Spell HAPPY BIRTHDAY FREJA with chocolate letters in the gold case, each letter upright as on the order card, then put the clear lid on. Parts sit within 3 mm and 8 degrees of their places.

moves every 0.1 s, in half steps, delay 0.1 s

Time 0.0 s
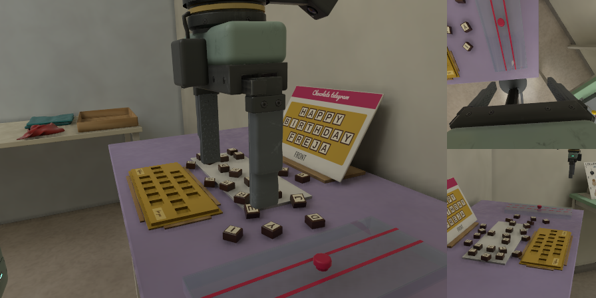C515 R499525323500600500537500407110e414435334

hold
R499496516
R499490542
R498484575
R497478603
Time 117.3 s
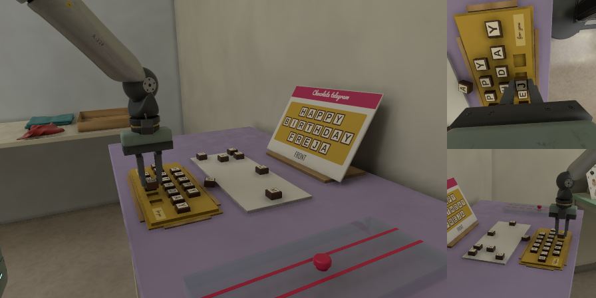C515 R453568432500600500407500464027e406451381

hold
R500516500
R502532500
R502534500
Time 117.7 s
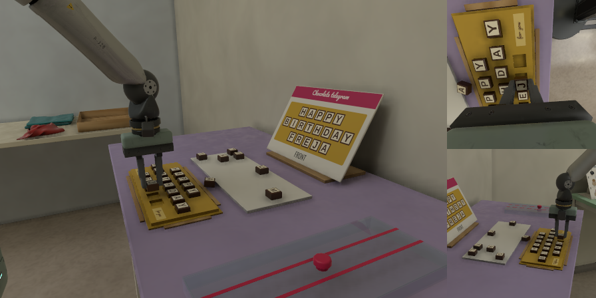C515 R453571432500600500407500463027e407452383

R500526500
R500514500
R500504500
hold
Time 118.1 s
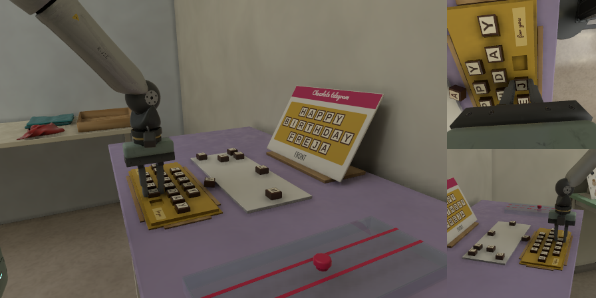C515 R453575432500600500407500463027e408454384

hold
R500502500500500500510
R500502500500500500509
hold
hold
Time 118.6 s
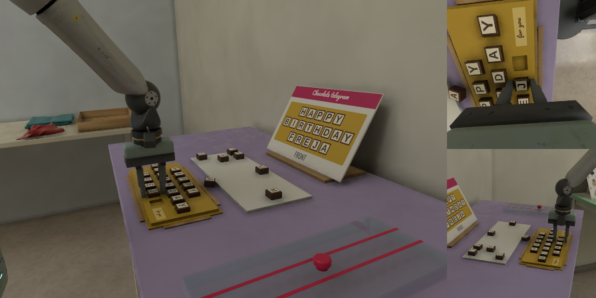C515 R453575432500600500407500463036e408454384

R500488500
R500470500
R510462504500492502500
R524468512499476504500
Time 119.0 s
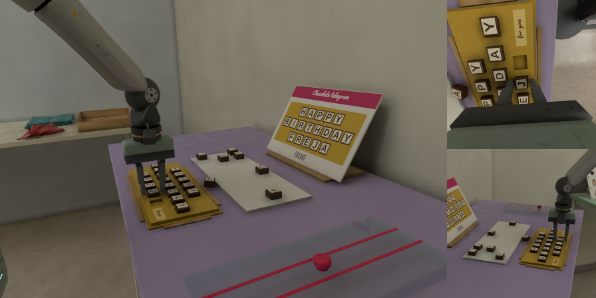C515 R453571432500600500407500463036e408452382

R545476524499456506500
R563482533501436508500
R577490537503426509500
R579496537502424511500
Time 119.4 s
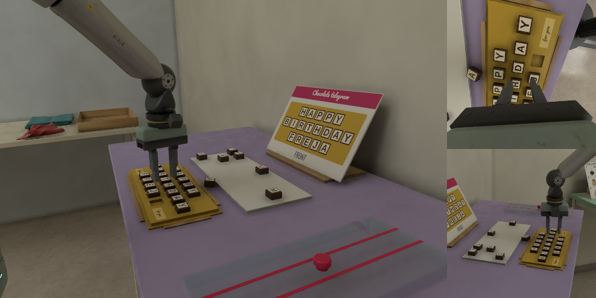C515 R464566438495600499428496430036e419457384

R577500537502422511500
R579504537506422511500
R569510534507432509500
R553520525505448507500
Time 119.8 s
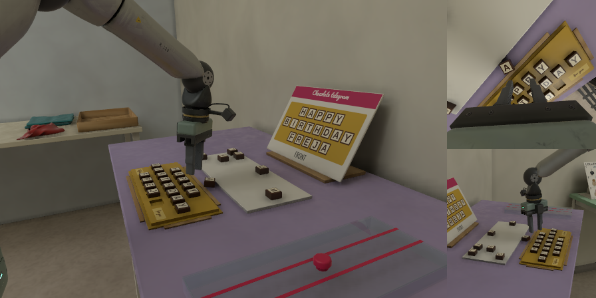C515 R482566446488599497479494402036e436470388

R530518517503468505500
R513508506502486502500
hold
hold
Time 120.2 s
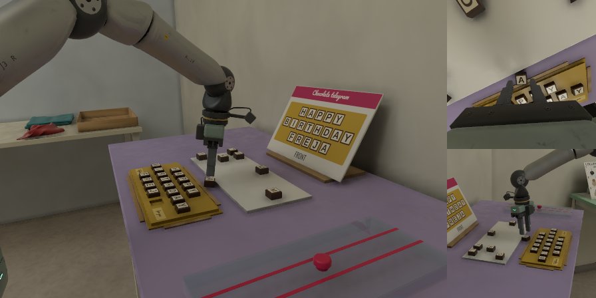C515 R488569449486599496500496400036e440475389

hold
R498516500
R496530499500500498500
R496532499
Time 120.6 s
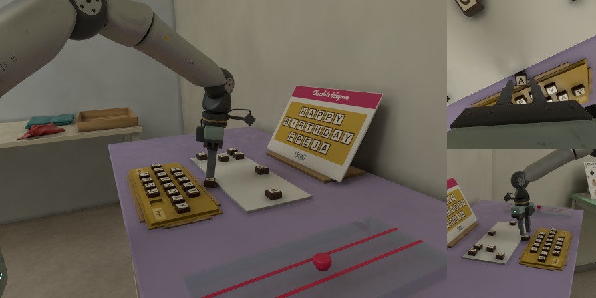C515 R487572449486599496500496400036e440476390

R496522499
R498512500
hold
R500500500
